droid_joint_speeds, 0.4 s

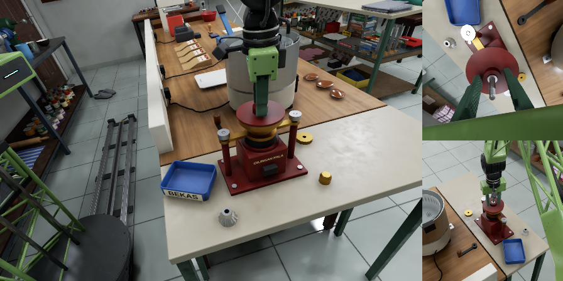R joints 3 51 104 0 25 0, 862 -46 194, 0 0 -100, 6 100 0, 45. Torso joints 875. Base. Camera 788 -480 461, -8 78 -62, 99 0 -13

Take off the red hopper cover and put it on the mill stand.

[0.00, 0.02, -0.01, 0.00, -0.01, 0.00, 0.56, -0.001, 0.000, 0.000, 0.000]
